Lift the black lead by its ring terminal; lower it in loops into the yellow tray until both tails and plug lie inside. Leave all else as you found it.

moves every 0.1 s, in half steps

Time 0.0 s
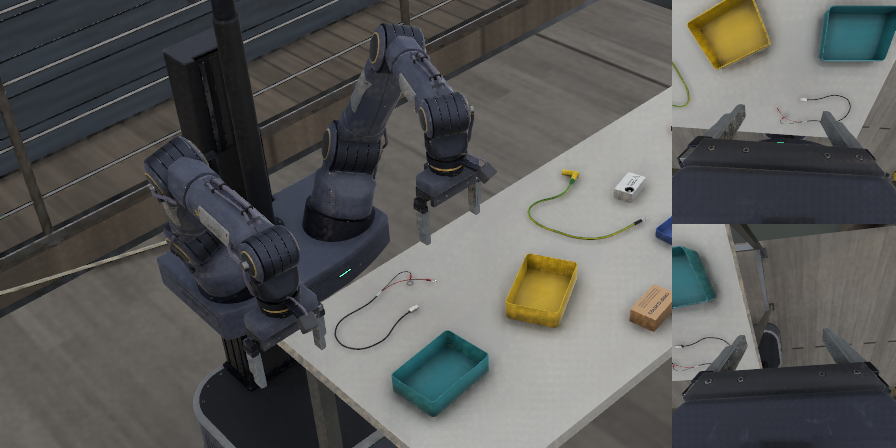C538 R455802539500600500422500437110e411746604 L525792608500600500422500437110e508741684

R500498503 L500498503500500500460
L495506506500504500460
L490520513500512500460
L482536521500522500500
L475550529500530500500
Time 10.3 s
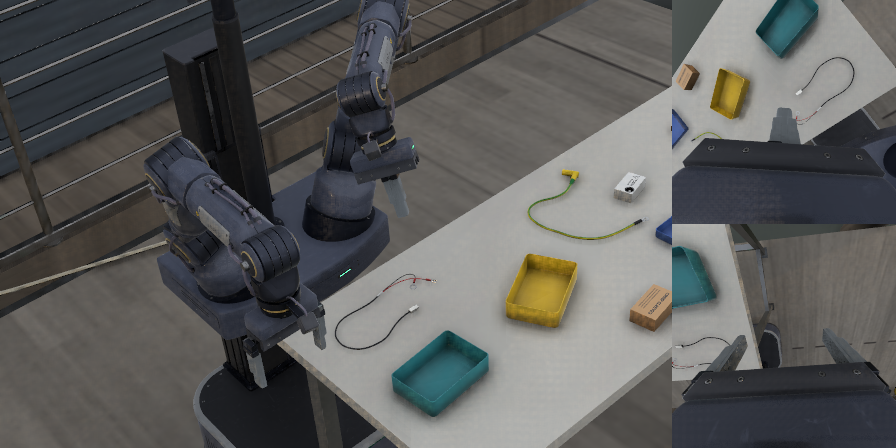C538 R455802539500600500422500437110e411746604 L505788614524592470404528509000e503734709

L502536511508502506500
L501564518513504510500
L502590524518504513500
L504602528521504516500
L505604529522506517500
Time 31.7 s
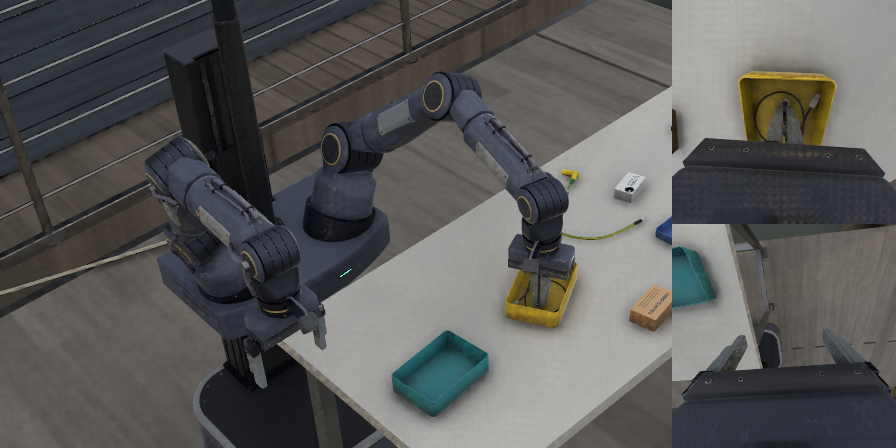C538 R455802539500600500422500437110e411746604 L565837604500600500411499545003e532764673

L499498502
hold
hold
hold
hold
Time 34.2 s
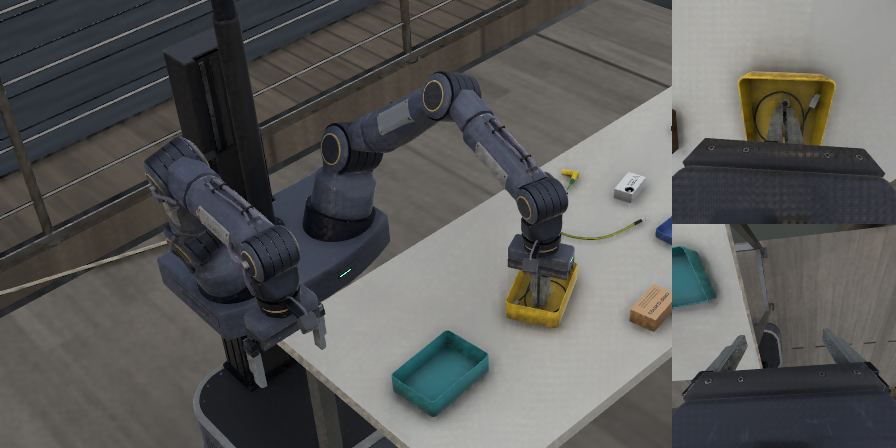C538 R455802539500600500422500437110e411746604 L565837604500600500411500545003e532764673

L539492512
L542494521
L530498530
L519500534
L508500529
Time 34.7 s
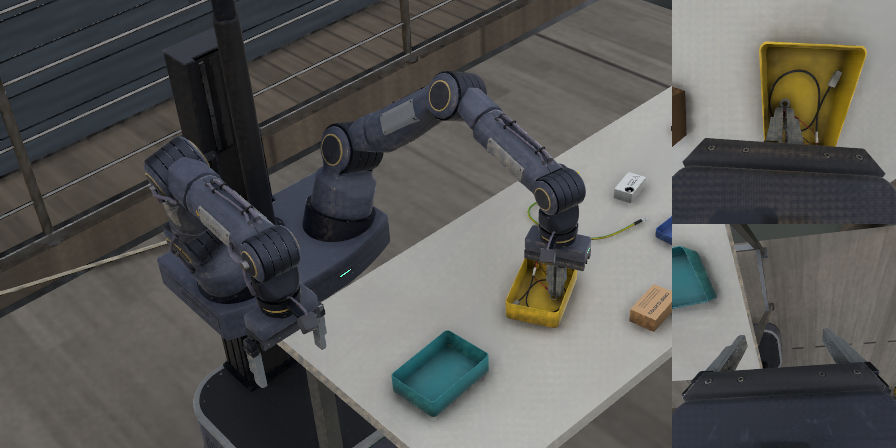C538 R455802539500600500422500437110e411746604 L574836609500600500411500545003e535764676

L503500520
hold
hold
hold
hold
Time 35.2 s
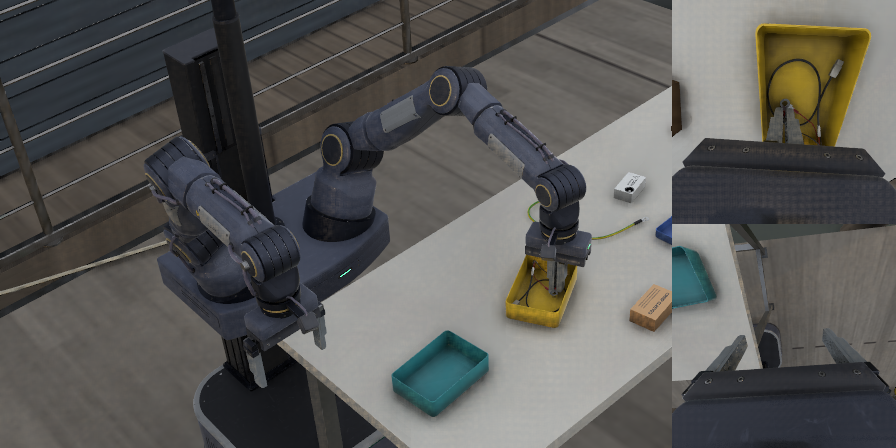C538 R455802539500600500422500437110e411746604 L574836611500600500411500545003e535763678

L489498484
L483498467
L476500449
L475500446
L476500449
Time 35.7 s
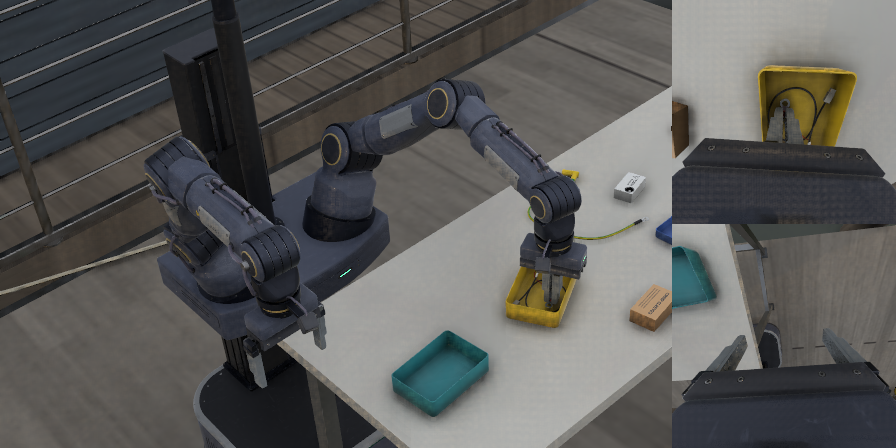C538 R455802539500600500422500437110e411746604 L571836603500600500411500545003e533768670

L479498459
L487498478
hold
hold
hold
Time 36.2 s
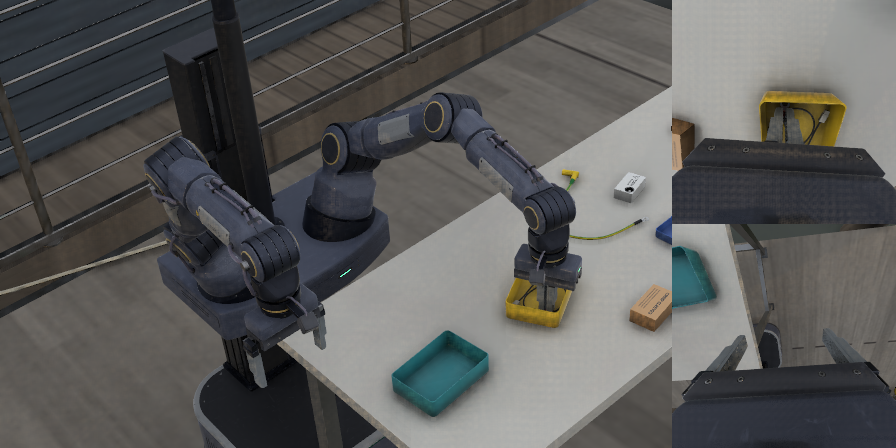C538 R455802539500600500422500437110e411746604 L567836596500600500411500545003e532771666

hold
hold
hold
hold
hold
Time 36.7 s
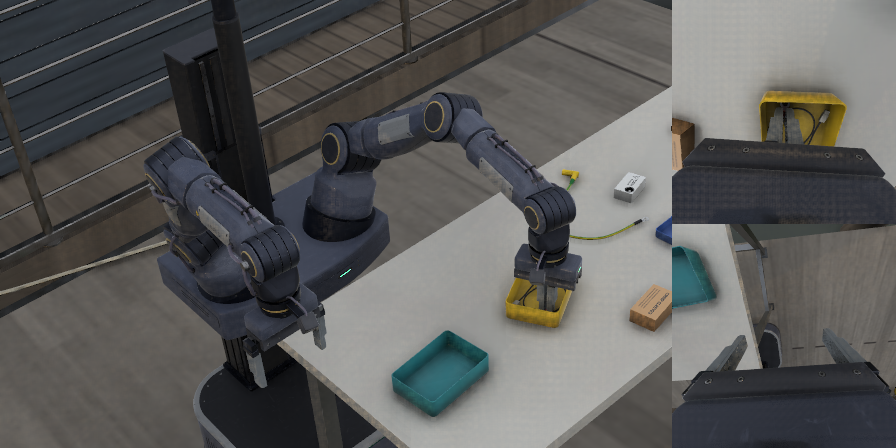C538 R455802539500600500422500437110e411746604 L567836596500600500411500545003e532771666

hold
hold
hold
L499498502500500500513
hold
hold
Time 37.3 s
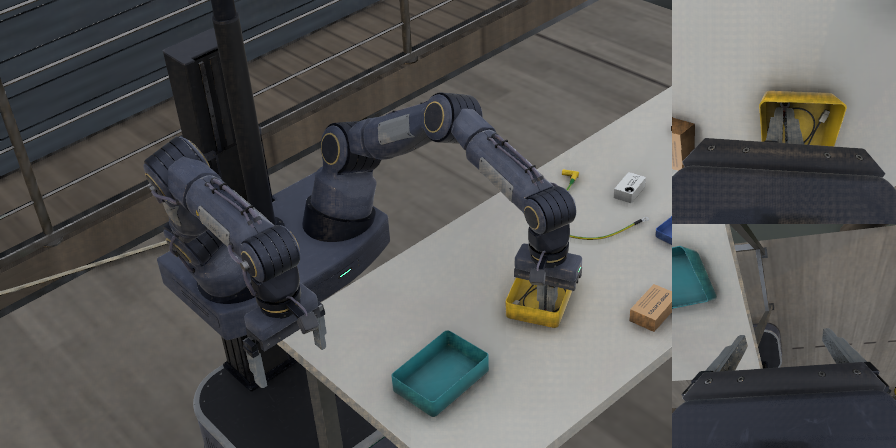C538 R455802539500600500422500437110e411746604 L567836596500600500411500545003e532771665

hold
hold
hold
L500492503
L500474503
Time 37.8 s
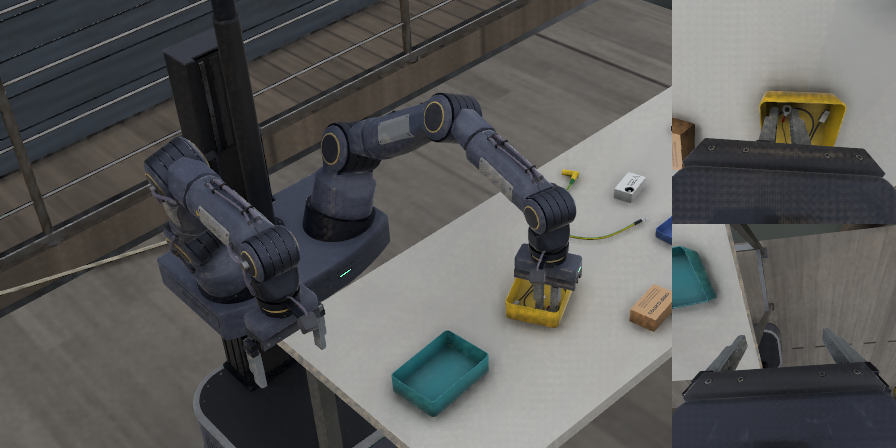C538 R455802539500600500422500437110e411746604 L567836596500600500411500545016e532771665

L499452502
L499428502
L497414508
L493404522
L489404542
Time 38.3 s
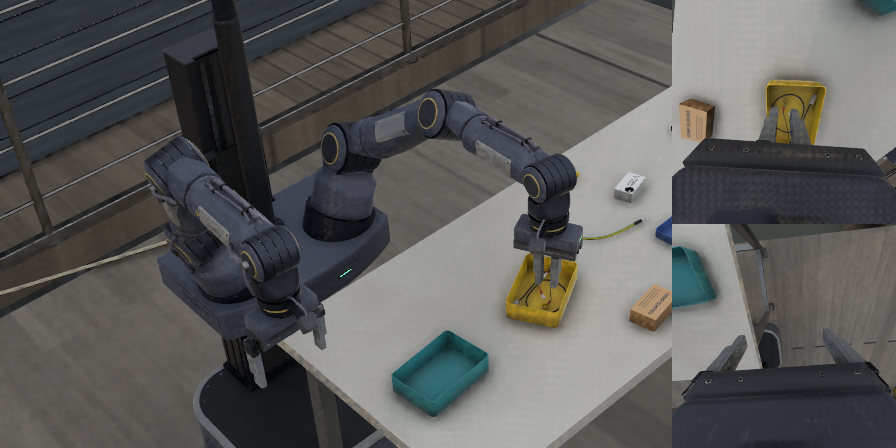C538 R455802539500600500422500437110e411746604 L567820597500600500411500545016e529767666

L484416561
L482434567
L484458561
L489478544
L495492524
